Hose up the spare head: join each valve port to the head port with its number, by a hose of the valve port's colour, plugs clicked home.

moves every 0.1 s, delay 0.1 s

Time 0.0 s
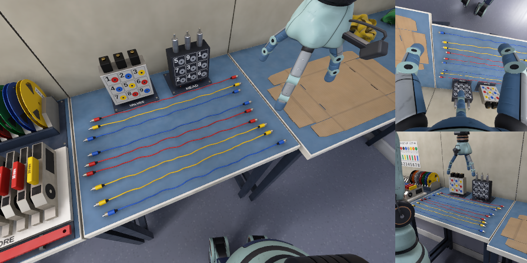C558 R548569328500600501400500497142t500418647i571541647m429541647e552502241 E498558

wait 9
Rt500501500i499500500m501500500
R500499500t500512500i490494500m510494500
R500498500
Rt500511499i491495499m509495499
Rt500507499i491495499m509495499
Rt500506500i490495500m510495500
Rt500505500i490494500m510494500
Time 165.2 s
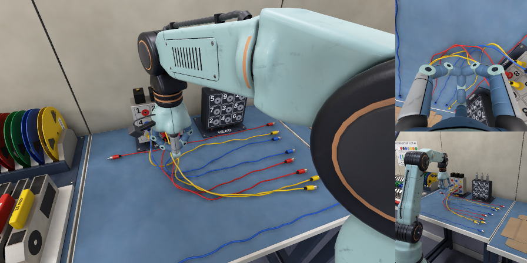C538 R485588342500600500478500597001t500493633i507505634m493505633e535517271 E482538

Rt500435514i549528516m449529516
Rt500445506i553530505m451528509
Rt500465497i537521496m463522497
Rt500482496i521511495m479512495
Ri508504497
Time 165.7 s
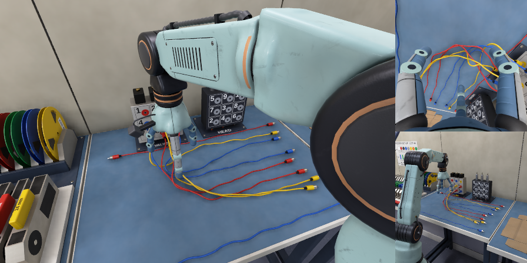C538 R485588342500600500478500597129t500427649i563537650m439535650e535517271 E482538

hold
Rt500504499i496497499m503498499
R499501501500499500500t500513499i490494499m510494499
R498502502500497500500
R498502502500496500500t500511499i491495499m509495499
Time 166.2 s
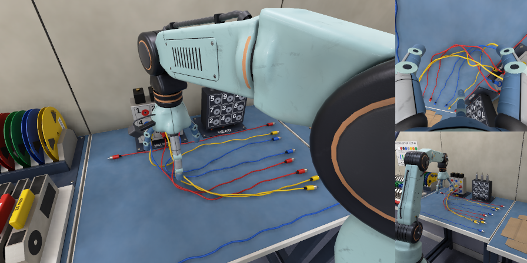C538 R484588343500600500476500597131t500426647i564537647m436537647e534517272 E482538

R498502502500496500500t500507500i490494500m510494500
R498503502500496500500t500505500i489494500m511494500
R498503502500496500500t500504500i489494500m511494500
R498502502500496500500t500505500i489494500m511494500
R498502502500496500500t500507500i489494500m511494500
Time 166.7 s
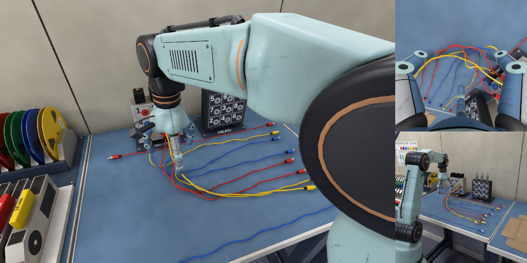C538 R483590344500600500469500595102t500437646i549529646m451528646e533518273 E482538

R497502502500496500500t500509500i489494500m511494500
R497502502500497500500t500509500i490494500m511494500
R498503502500497500500t500509500i490494500m510494500
R498503502500496500500t500509500i490494500m510494500
R498502502500496500500t500512500i490494500m510494500
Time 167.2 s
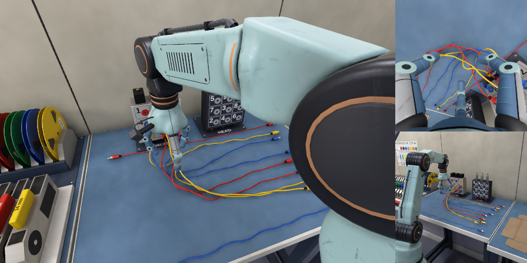C538 R482591345500600500463500593073t500448646i536521647m465520647e532519274 E482538

R498502502500496500500t500512500i490494500m510494500
R498502502500496500500t500512500i490494500m510494500
R498502502500496500500t500512500i491495500m504497500
R498503502500496500500t500512500i496497500m504497500
R498503502500496500500t500512500i497498500m503498500
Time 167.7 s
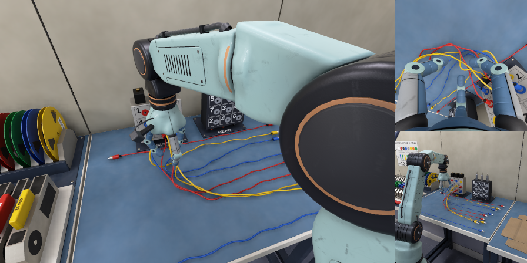C538 R481592346500600500456500590040t500466646i522513647m478512647e531519276 E482538

R498502502500497500500t500502499i495497498m506497498
R498502502500497501500t500512495i481489490m520489490
Rt500504499i495498498m505498498
R500501500500499500500t500516494i485491491m515491491
Rt500497503i510506505m490506505
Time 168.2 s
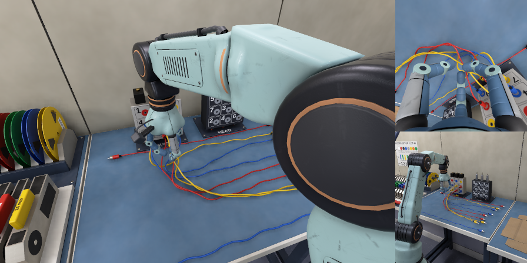C538 R480593347500600500451500587010t500481644i508505641m491505641e531520277 E482538

Rt500497503
Rt500493504
hold
hold
R503504506
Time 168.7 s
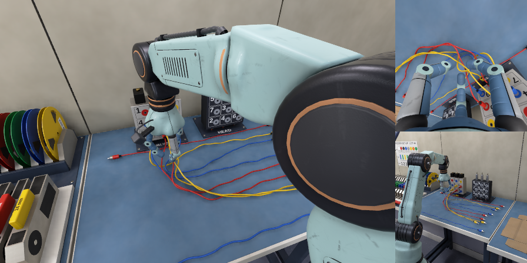C538 R480593347500600500450500587025t500479646i517510646m482510646e531520277 E482538

R506508512
R507509514
R507509512
R505511508
R503511505
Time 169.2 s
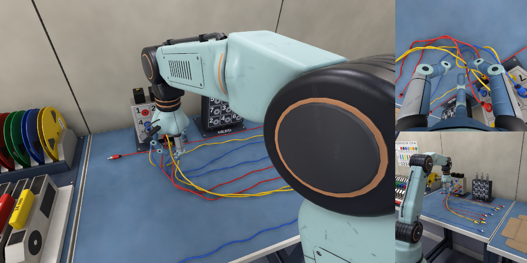C538 R483598352500600500450500587026t500479646i518510646m482511646e530522280 E482538

R501511502
R500509500
R500506500
hold
hold
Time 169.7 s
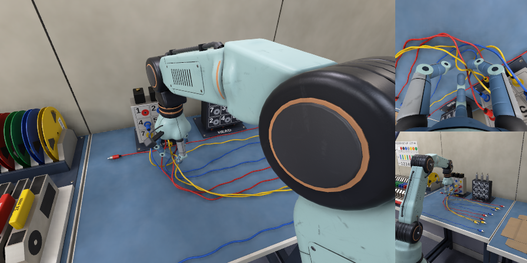C538 R484602353500600500450500587026t500479646i518510646m482511646e530523281 E482538

hold
Rt500505500i496498500m504498500
hold
Rm504498500
Rt500505500i496498500m504498500
Ri496498500m504498500
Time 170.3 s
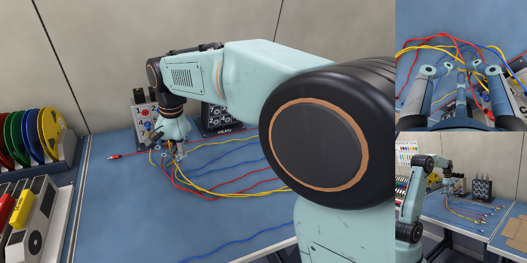C538 R484602353500600500450500587018t500484646i515509646m485509646e530523281 E482538

Rt500505500i496498500m504498500
Rt500505500i496497500m504497500
Rt500505500i496497500m504497500
Rt500505500i496497500m504497500
Rt500506500i495497500m505496500
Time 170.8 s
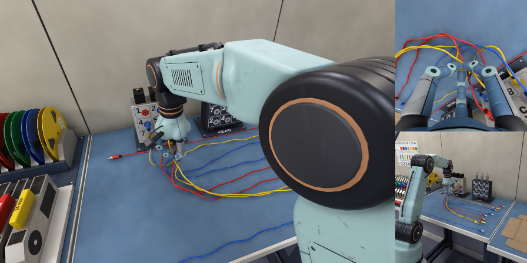C538 R484602353500600500450500587007t500489647i510506647m490507647e530523281 E482538

Rt500507499i494497499m506496499
Rt500508499i493496499m507495499
Rt500504498i492496498m503498498
Rt500507496i493496496m507495496
Rt500513494i487493492m513492492
